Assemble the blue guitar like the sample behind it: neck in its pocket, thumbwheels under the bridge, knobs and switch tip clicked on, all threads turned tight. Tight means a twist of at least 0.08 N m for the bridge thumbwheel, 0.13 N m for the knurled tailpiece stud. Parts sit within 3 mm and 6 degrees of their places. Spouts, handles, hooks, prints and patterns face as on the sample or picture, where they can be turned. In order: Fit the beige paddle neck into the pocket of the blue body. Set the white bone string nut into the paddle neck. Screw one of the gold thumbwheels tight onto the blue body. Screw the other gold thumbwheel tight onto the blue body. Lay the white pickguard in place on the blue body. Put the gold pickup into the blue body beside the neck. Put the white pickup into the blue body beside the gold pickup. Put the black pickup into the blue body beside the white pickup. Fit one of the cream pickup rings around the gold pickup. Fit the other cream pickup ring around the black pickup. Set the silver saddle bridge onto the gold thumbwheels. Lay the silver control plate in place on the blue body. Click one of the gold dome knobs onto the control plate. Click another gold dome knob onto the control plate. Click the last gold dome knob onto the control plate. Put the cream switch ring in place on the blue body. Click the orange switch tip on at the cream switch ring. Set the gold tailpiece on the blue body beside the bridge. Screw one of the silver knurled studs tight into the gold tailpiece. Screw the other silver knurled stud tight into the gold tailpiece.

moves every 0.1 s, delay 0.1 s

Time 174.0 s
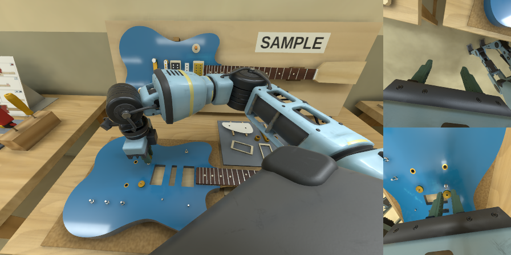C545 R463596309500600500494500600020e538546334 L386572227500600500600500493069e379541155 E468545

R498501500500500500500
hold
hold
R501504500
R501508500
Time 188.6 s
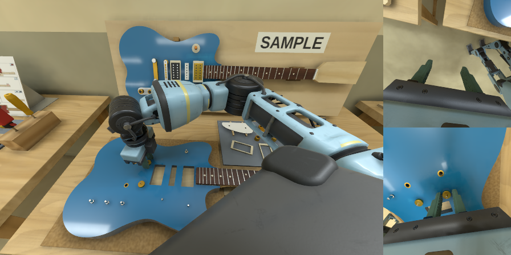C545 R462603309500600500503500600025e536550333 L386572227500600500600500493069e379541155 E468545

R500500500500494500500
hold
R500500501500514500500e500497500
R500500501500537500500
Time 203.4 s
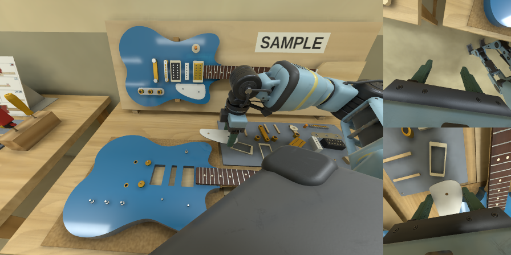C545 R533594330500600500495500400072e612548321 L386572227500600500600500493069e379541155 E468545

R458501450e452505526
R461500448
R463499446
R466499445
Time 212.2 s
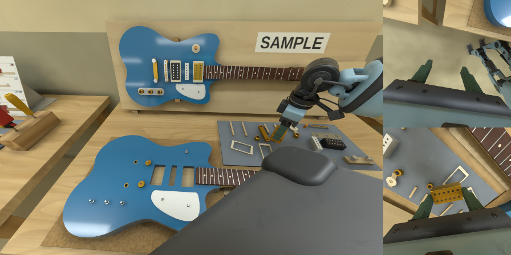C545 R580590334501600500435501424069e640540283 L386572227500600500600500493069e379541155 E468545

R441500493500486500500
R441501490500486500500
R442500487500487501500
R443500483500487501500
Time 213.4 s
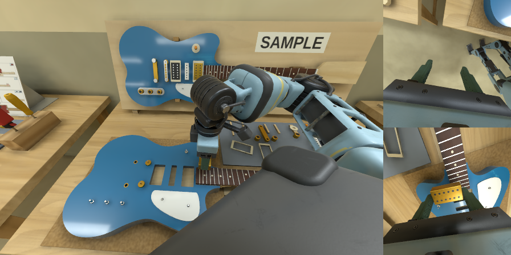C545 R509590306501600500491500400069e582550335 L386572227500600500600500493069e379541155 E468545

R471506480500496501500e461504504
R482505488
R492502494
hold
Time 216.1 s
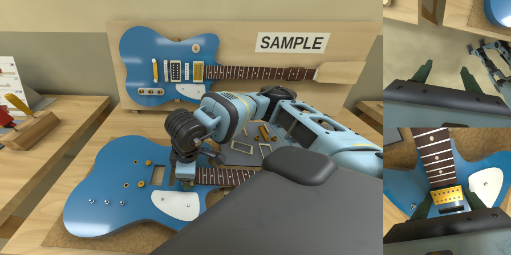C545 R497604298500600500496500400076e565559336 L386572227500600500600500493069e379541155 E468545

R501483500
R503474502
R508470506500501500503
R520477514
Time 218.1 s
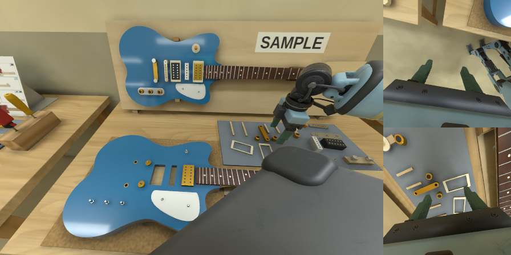C545 R586594337500600500481499402079e641539281 L386572227500600500600500493069e379541155 E468545

R561502502500503500500
R561503502500502500500
R558505502500502499500
R551509501e502500484
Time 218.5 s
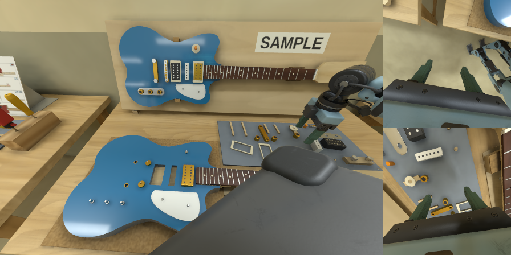C545 R613595338499600499477499403079e644536267 L386572227500600500600500493069e379541155 E468545

R542512501e501502491
R530511501e501503494
R519509501
R509505501
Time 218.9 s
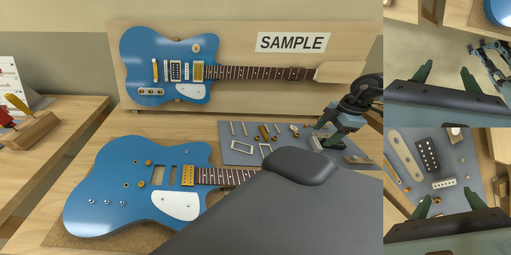C545 R632599338500600499476499403079e645536262 L386572227500600500600500493069e379541155 E468545

hold
hold
R500504500500501500500
R500510501
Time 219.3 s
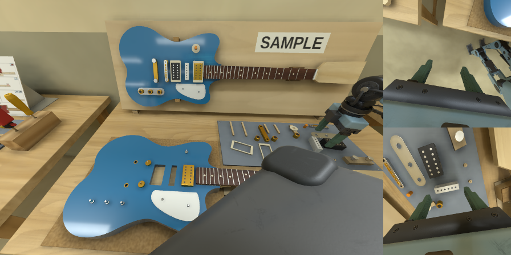C545 R634601338500600500476500403079e645537262 L386572227500600500600500493069e379541155 E468545

R500516501
R500520500
R500518500
R500512500
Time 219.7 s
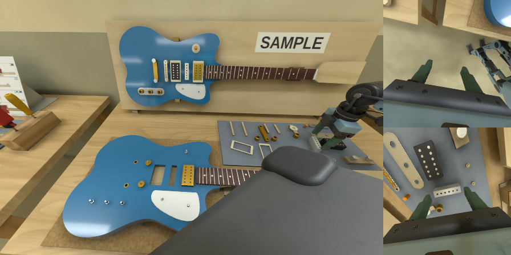C545 R634607339500600499475500403079e645537263 L386572227500600500600500493069e379541155 E468545

hold
R500501499
R500500500501500500480
hold
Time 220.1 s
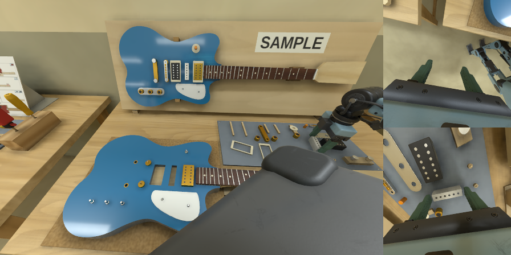C545 R634610339500600500475500403079e645537264 L386572227500600500600500493069e379541155 E468545

R500500500
hold
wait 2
R500492500
R500481500e500500497
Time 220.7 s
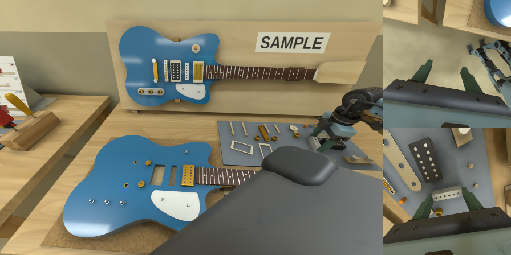C545 R634610339500600500475500403069e645537264 L386572227500600500600500493069e379541155 E468545

R498465500e500498496
R494455500e500496496
R482462498e500497499
R468475497499499500500
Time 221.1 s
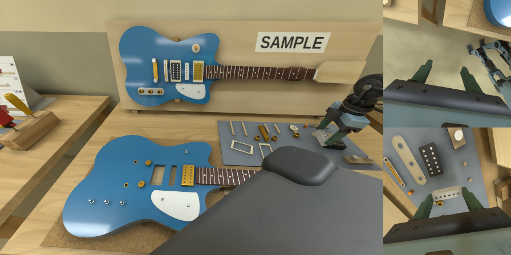C545 R633597339500600501475501403069e645536262 L386572227500600500600500493069e379541155 E468545

R452488497499498500500
R439497496500497500500
R434501494500497500500e497504522
R433500494500497501500e496507528
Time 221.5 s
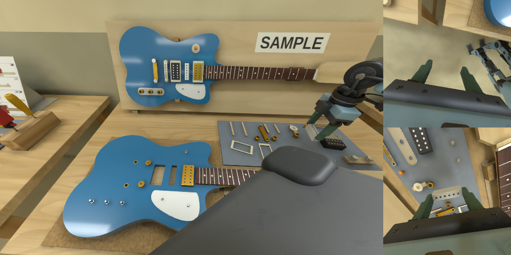C545 R613590337501600500477500403069e644535265 L386572227500600500600500493069e379541155 E468545

R434500494500497501500e493507535
R434501494e489509543
R434501494500498500500
R434500493500497501500
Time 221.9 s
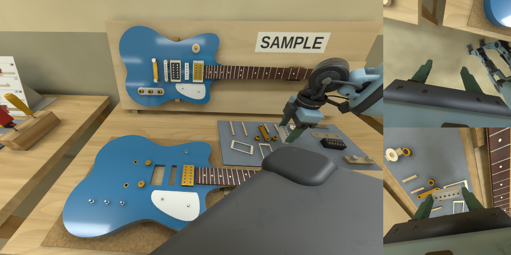C545 R584590334501600500481500402069e641538281 L386572227500600500600500493069e379541155 E468545

R435501490500497501500
R435500487500497500500
R436500485500497500500
R436500483499498501500
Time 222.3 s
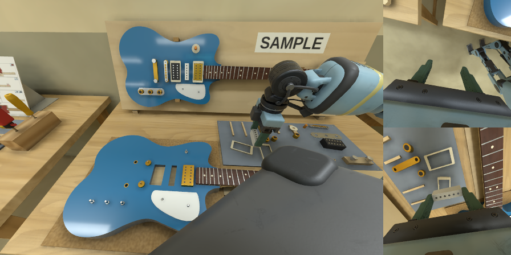C545 R556590329501600500486500401069e629544305 L386572227500600500600500493069e379541155 E468545

R437500479499498501500e444514549
R438500477500497501500e437510544
R439500475500497500500e433509538
R440500473500497500500e428508531
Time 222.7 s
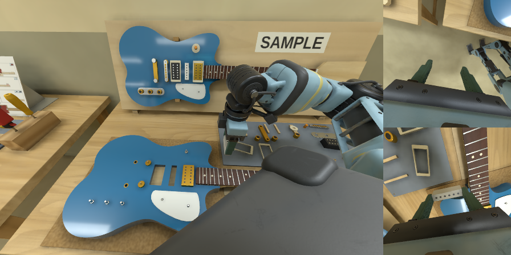C545 R528590320500600500490500401069e604550326 L386572226500600500600500493069e379541155 E468545

R439500472500497501500e426504523
R440501472500498501500e428494516
R444502474500498501500e434490509
R451504476e442496503
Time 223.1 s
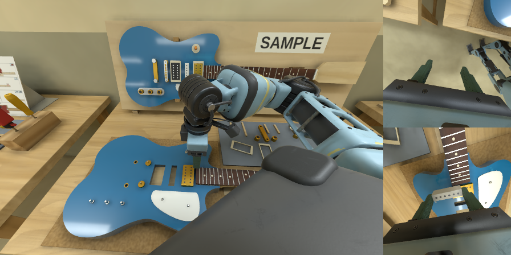C545 R502591307501600500493500400069e572551337 L386572227500600500600500493069e379541155 E468545

R464505482
R477505490500499501500
R490503496
R497501499
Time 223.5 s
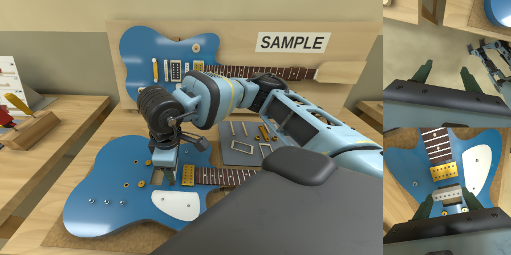C545 R486592299500600500495500400069e553550337 L386572227500600500600500493069e379541155 E468545

hold
hold
R501505500
R501512500
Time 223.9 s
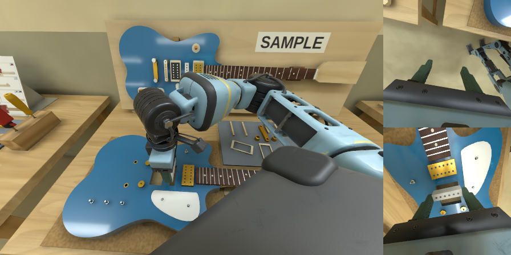C545 R485593299500600500495500400069e552551337 L386572226500600500600500493069e379541155 E468545

R501516500
R501516499
R500513499
R500511500
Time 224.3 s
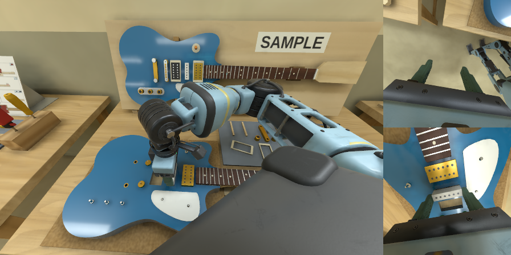C545 R485599299500600500495500400069e552554336 L386572226500600500600500493069e379541155 E468545

R500510500
R500510500
R501506500
R501502500
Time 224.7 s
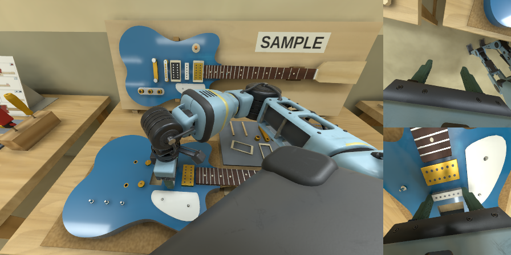C545 R485604299500600500495500400069e553557336 L386572226500600500600500493069e379541155 E468545

hold
hold
R500501500500500499510
R500501500500500499507
hold
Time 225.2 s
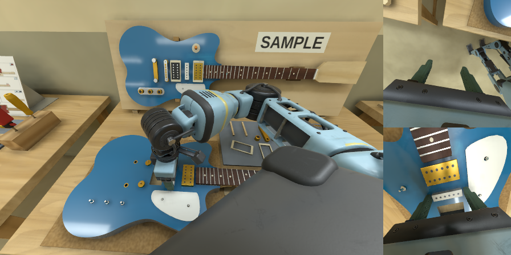C545 R485604299500600500495500400079e553557336 L386572226500600500600500493069e379541155 E468545

hold
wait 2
R500492500
R501483500
R504474502
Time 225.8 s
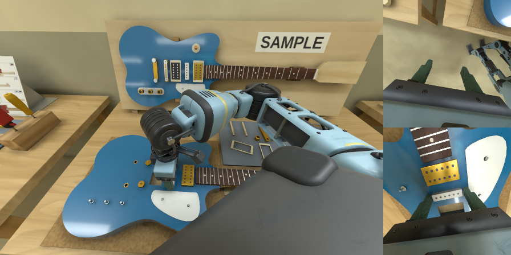C545 R485603299500600500495500400076e552557336 L386572226500600500600500493069e379541155 E468545

R509469505500500500472
R522477511500501500500
R536489517
R548497522500501500500e559496498
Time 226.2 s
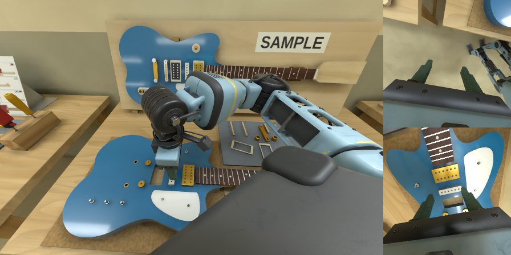C545 R490592301500600500495500400059e558551337 L386572227500600500600500493069e379541155 E468545

R554501525500501500500e568496492
R556502526500502500500e572498485
R556502526e570498478
R557501526500502499500e567496471
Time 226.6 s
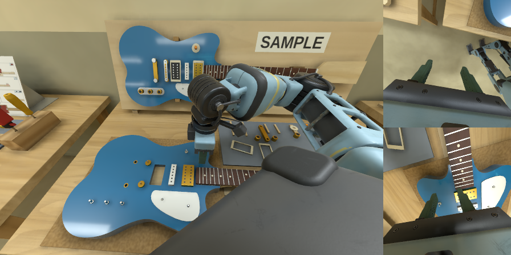C545 R512591312499600500493500400048e586549334 L386572226500600500600500493069e379541155 E468545

R558501525e563495465
R558502523500502499500e560492460
R559502520
R560500518500502500500
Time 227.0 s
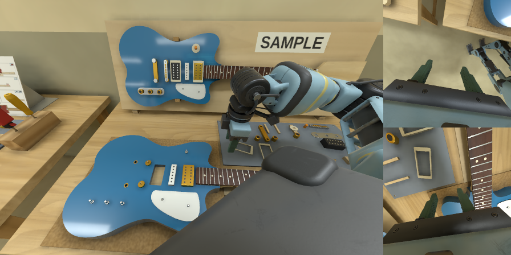C545 R537592323500600500490500400048e614547319 L386572226500600500600500493069e379541155 E468545

R560501516
R561502514500501499500
R561501512500501499500
R561501510500502500500
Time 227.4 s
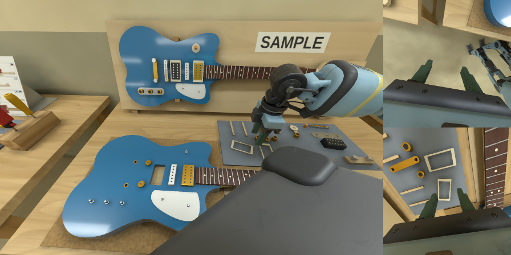C545 R564593331500600500488500401048e634543297 L386572226500600500600500493069e379541155 E468545

R562501508500502500500e519491452
R562502505e514495457
R562502504500501499500e510497462
R562501504500502499500e507497467
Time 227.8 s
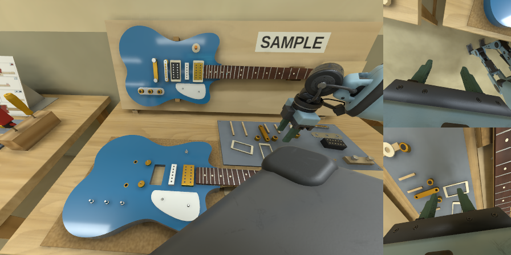C545 R591593335499600499486499401048e642539276 L386572227500600500600500493069e379541155 E468545

R562501503
R562501503501502500500
R562502504e502499481
R561503504500501499500e501501489
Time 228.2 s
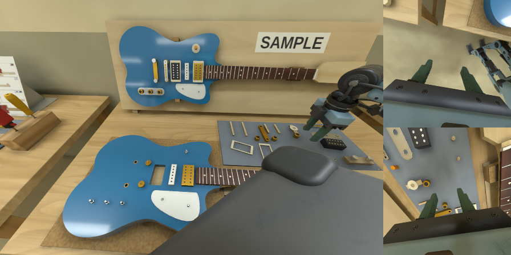C545 R622594337499600500482500402048e645537262 L386572227500600500600500493069e379541155 E468545

R559505503500501499500e500500496
R551508503e500501499
R542512502e500502502
R530512502e500502504
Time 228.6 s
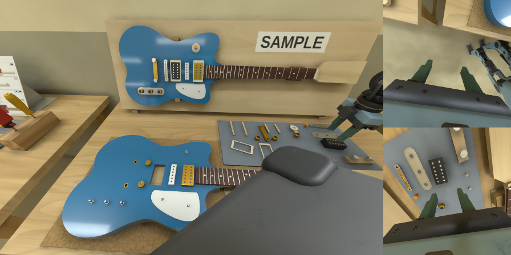C545 R644596338500600500481500402048e645537260 L386571226500600500600500493069e379541155 E468545

R519509501e500502503
R509504501e501504503
Re500502502
R500500501
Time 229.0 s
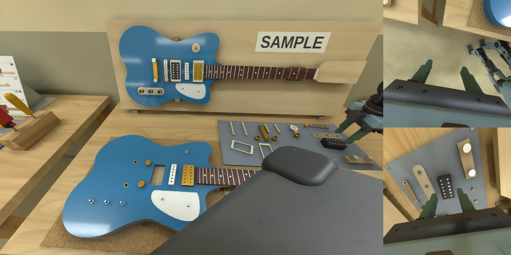C545 R653601339500600500481500402048e645539261 L386572227500600500600500493069e379541155 E468545

hold
hold
hold
R500505500500501500500
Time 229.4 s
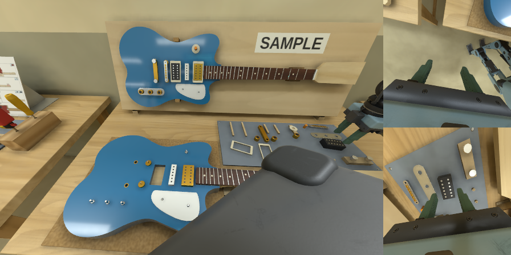C545 R653601339500600500481500402048e645540262 L386572227500600500600500493069e379541155 E468545

R500511500
R500517500
R500521500
R500518500
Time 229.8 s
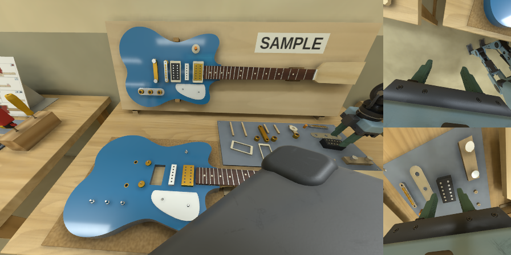C545 R653607339500600500481500402048e645540262 L386572227500600500600500493069e379541155 E468545

R500512500
R500506500
hold
hold
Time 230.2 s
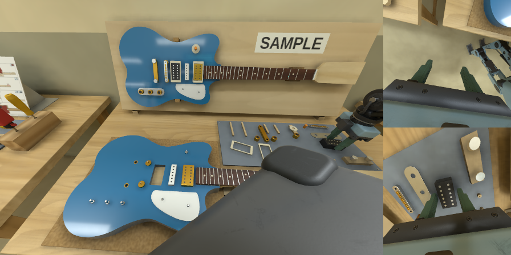C545 R653611339500600500481500402048e645541263 L386572227500600500600500493069e379541155 E468545

R500500500500501500479
hold
hold
hold
hold
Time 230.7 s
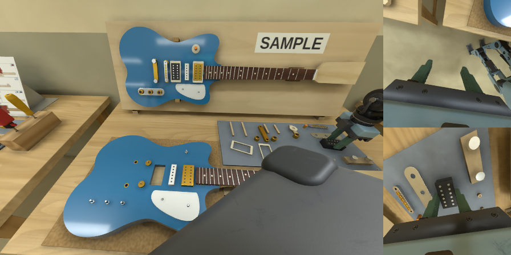C545 R653611339500600500480500402037e645541263 L386572227500600500600500493069e379541155 E468545

hold
R500491500
R500481500
R499466500e500496497
R495456500e500496498
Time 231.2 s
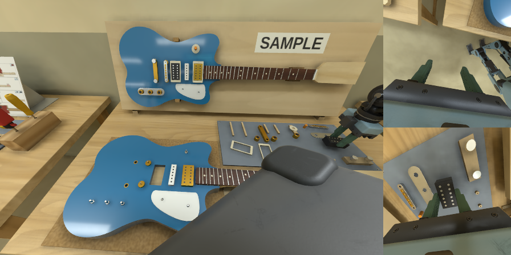C545 R653606339500600500480500402037e645539262 L386572227500600500600500493069e379541155 E468545

R484461499500503500500
R472473498500507500500
R457486497499510500500
R444495496499512500500e500500500
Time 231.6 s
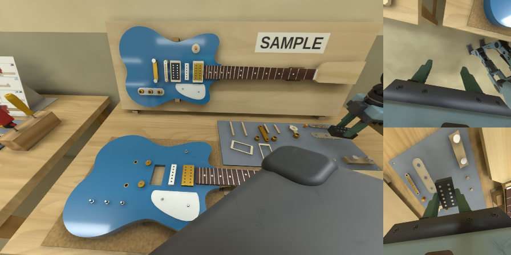C545 R644591338500600500473501404037e645537260 L386572227500600500600500493069e379541155 E468545

R439500496500514500500
R437500496501514501500
R437500496500514501500e499500514
R437501496500514501500e498503521
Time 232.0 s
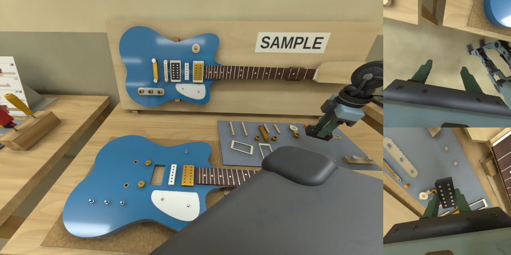C545 R614590336501600500452500412037e645536264 L386572227500600500600500493069e379541155 E468545

R437501497500515500500e496504529
R437500496500515500500e494505534
R437500495500514501500e491505538
R438500494500514501500e487507543
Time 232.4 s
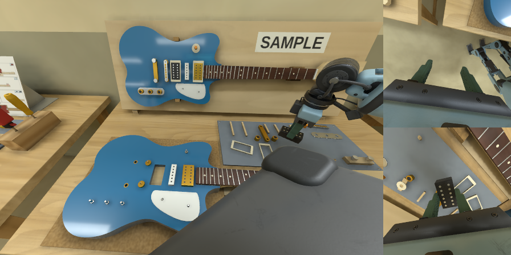C545 R587590333500600500434500425037e642538278 L386572226500600500600500493069e379541155 E468545

R439500493500515500500e483512548
R439500492500515500500
R439500491500514500500
R439500489500514501500
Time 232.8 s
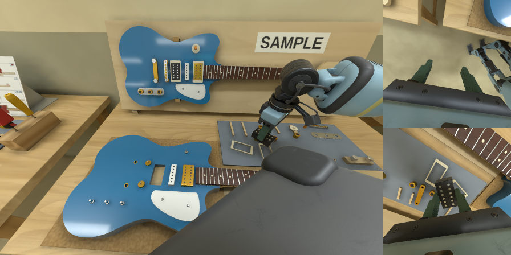C545 R563590330501600500421500439037e635542295 L386572227500600500600500493069e379541155 E468545

R439500487500515501500
R440500485500515500500
R440500484500515500500
R440500483500515501500e439509541
